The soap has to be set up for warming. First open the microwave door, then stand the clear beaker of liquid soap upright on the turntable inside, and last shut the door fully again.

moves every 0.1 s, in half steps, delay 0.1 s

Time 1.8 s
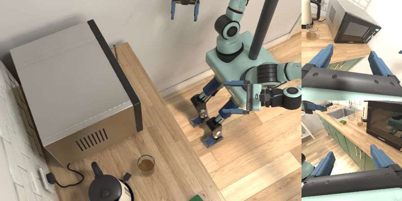C562 R538742483490538408401497510094e619716546 L569739379406528519509468594094e688729407

hold
R498494499 L500492500e491480516
R498478499e499478493 L498476499e475448539
R496458498499500502500e499462488 L496458498e459416556
R494446499e500452485 L495446498499500502500e452404562
R496450498e500450485 L495450498e452408557
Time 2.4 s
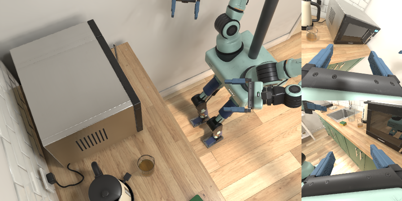C562 R538738483489538408401496510094e619713545 L569734379406527519509468594094e685722411

R500466500501500498500e502462486 L498466499500500500500e455428550
R504484502e503480488 L504486502e465452539
R505498502
hold
hold
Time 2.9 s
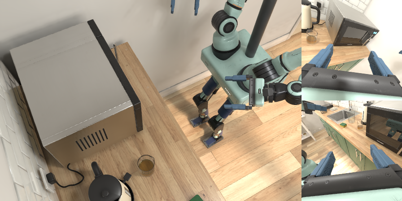C562 R538733483490538408401497510094e619706543 L568729379406528518509468594094e677708421

hold
hold
L478506510498502499460
L461514524496504498460
L430524543495506498460
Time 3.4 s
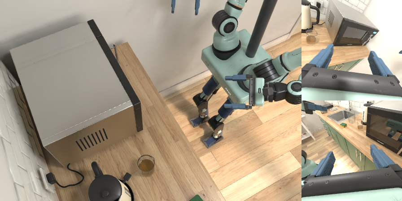C562 R538732483490538408401497510094e619706543 L567729380406528519510468594077e676708421

L407532554493506497480
L391536565491506496500
L388538572489506495500
L386538575489506495500
L387540578487506494500
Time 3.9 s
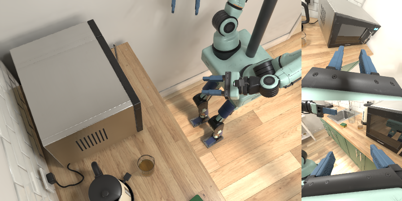C562 R538732483489538408401497510094e619706543 L547736392408532521513474596042e668705415

L387540578487504494500
L388538581487504494500
L389536583487504494500
L393536585488504492500
L393536585488502492500
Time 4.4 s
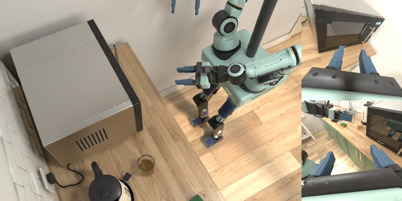C562 R538732483489538408401497510094e619707543 L524744408410538522516481597042e650702407

L395534584488502492500
L407530578490502493500
L421524567492502494500
L430518561492502494500
L426520565491502491500
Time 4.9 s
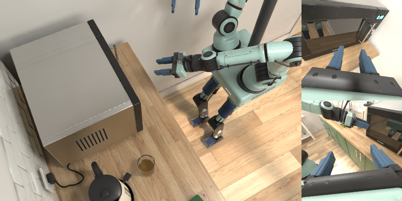C562 R538732483489538408401497510094e619707543 L505751424413544521517487598042e628702405

L414524577489502491500
L404528590487502490500e392504602
L401530596485502489500e394514612
L404530595485502489500
L410528591488502488500
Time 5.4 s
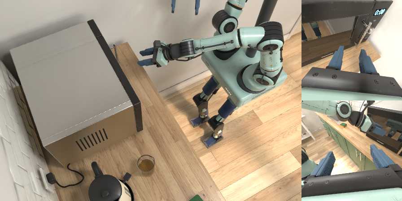C562 R538732483489538408401497510094e619706543 L486757441417553518518494598042e608702421

L422524579490502489500
L439518562493502492500
L462512540494502495500
L480506519
L494502508
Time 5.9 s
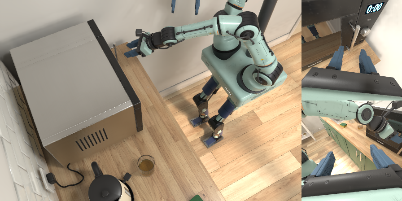C562 R538732483489538408401497510094e619707543 L472761454421559515519500598042e592709440

hold
hold
L486510502501500498500
L471522506500500496500
L456536510500500491500
L445544514498500490500
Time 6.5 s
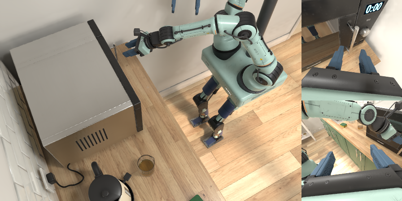C562 R538732483489538408401496510094e619706543 L470762455422560516519500598042e589711442

L442546515498500490500
L441546513498500490500
L448540512499500493500
L458532509499500493500
L475520506
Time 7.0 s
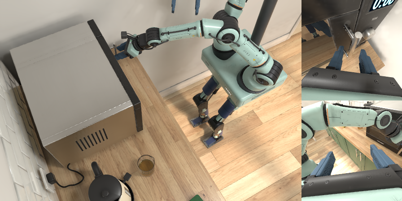C562 R538732483489538408401497510094e619707543 L459772458426566515519500598042e576723446

hold
hold
hold
L500500500500500500460
L500500500500500500460
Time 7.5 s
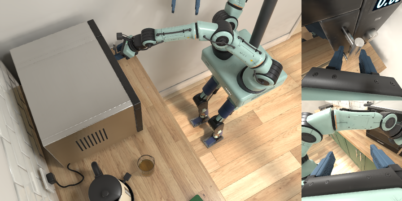C562 R538732483489538408401497510094e619707543 L456774459427567514519500598042e573728447

L500500500500500500474
hold
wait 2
L503500503
L521500512499504502500
L546500519499508502500
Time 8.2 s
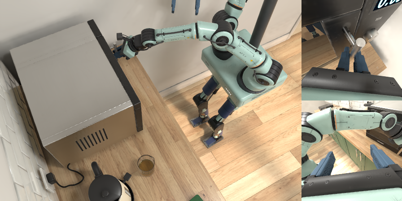C562 R538732483490538408401497510094e619707543 L456774459427567514519500598016e573727447

L582500529500514500500
L610500533500518500500
L629500531501522498500
L635500522500524500500
L639500513501522498500
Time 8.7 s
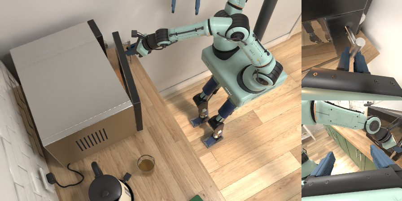C562 R538732483490538408401497510094e619707543 L474774464429566523530500595016e585714443

L641500505500522500500
L641500494501522498500
L640500487500524500500
L638500477499524497500
L636500468498522499500
